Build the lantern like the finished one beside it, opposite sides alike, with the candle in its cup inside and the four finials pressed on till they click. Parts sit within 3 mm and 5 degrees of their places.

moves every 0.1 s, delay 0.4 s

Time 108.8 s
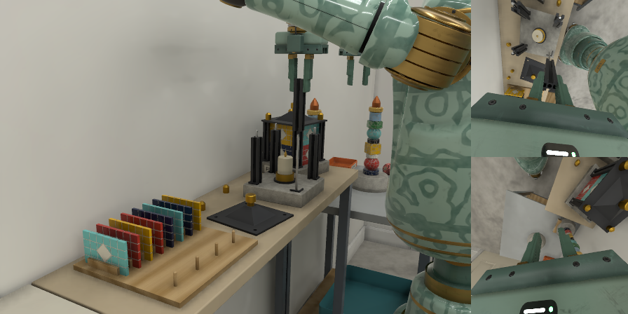C514 R588526578500600500400500491035e658485589 L535521503500600500587500451021e501469440

L501524499
L501533499
L500538499
L500540499
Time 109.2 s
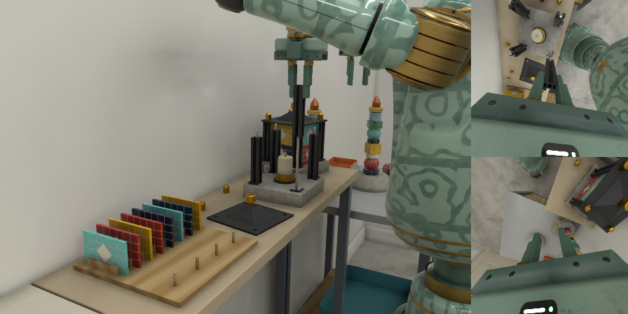C514 R588526578500600500400500491035e658485589 L535525503500600500587500451021e500471440

L501540499
L501537499
L501529499
L501521499
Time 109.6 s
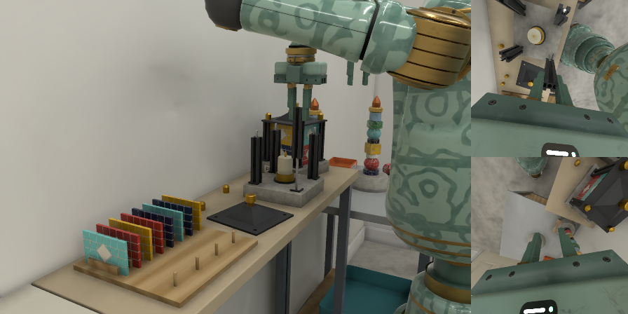C514 R588526578500600500400500491035e658485589 L535539503499600500587500451021e498478441

L501515499500500499500
L501510499
L501505499
hold
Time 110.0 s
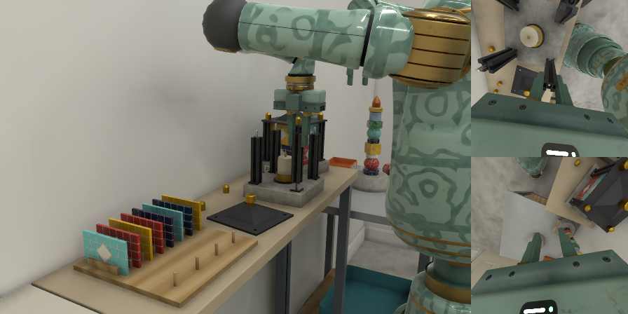C514 R588526578500600500400500491035e658485589 L535554503499600500587501451021e497487443

hold
L501499499500500500516
hold
hold
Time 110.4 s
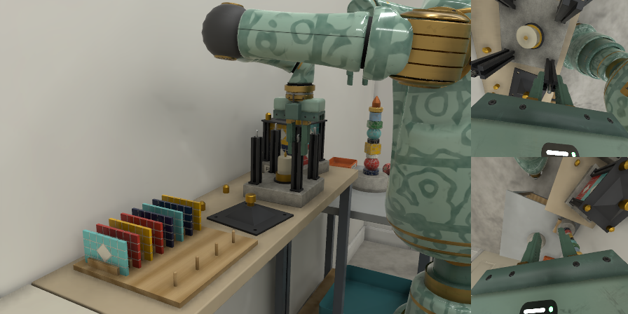C514 R588526578500600500400500491035e658485589 L535558503500600500587501451021e497491443

hold
hold
L500493500
L500484500
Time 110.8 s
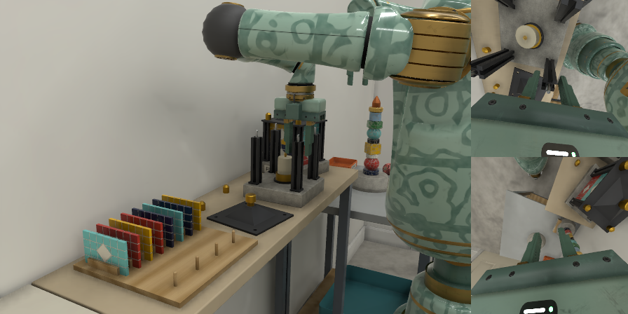C514 R588526578500600500400500491035e658485589 L535558503499600500587501451037e497491443

L500474500
L500469499
L500474500
L501482500
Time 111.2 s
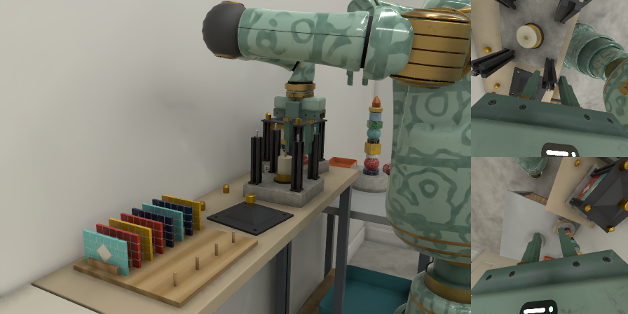C514 R588526578500600500400500491035e658485589 L535556503500600500587501451037e497490443

L501491500
hold
hold
hold
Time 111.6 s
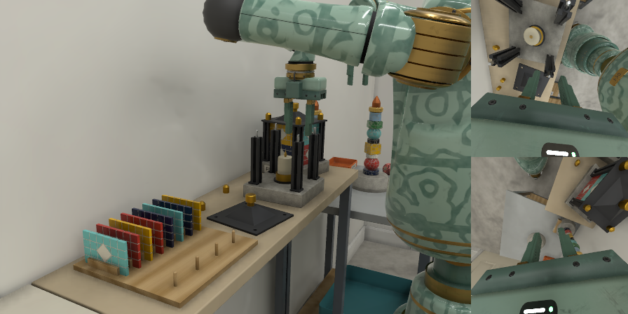C514 R588525578500600500400500491035e658485589 L535545503500600501587501451037e497483442

R501497500 L500498499
R501491499e500495500 L500492499e503488498
R501483499e500489500 L500483500e505477497
R501476499e500481499 L501475500e506469498
R501472499501500501500e499481499 L501472499e506470497
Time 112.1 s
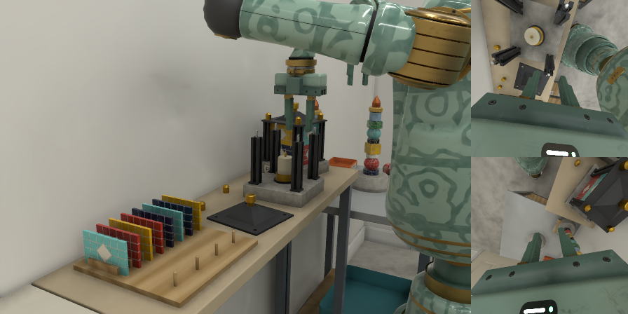C514 R588525578500600500400500491035e658485589 L535544503500600500587500451037e497482442

R500473499e499481499 L500473499e506471496
R500478500500500500500e499483499 L500477500e504474496
R500480500e499482499 L500480500e504477498
R500478500e499480499 L500479500e504476498
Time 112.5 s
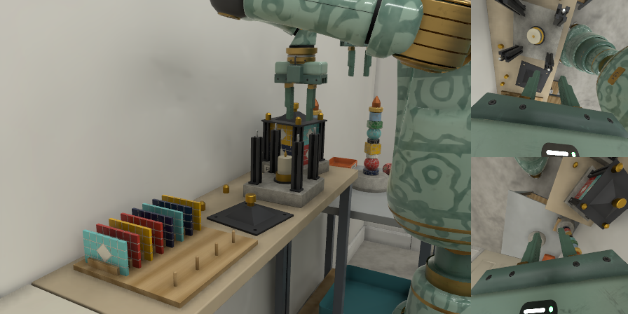C514 R589518578500600500400500491035e658481589 L536536503500600500587501451037e499474441

R500477500e499479499 L500477499e504474498
R500480500e499481499 L500480499e504476498
R500486499e500484499 L500487500e503481499
Re499493500 Le502491501
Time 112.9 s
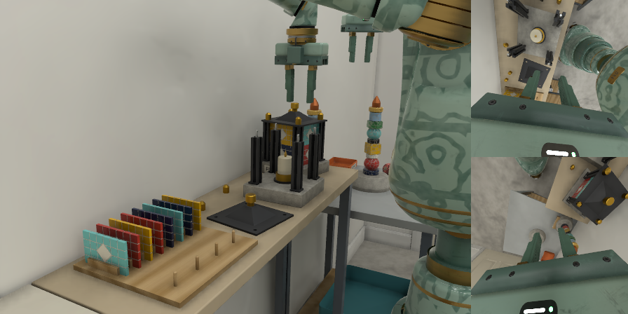C514 R589508578500600500400500491035e658473588 L535526503500600500587500451037e501463440

R500499500
hold
R500499500
L500498499
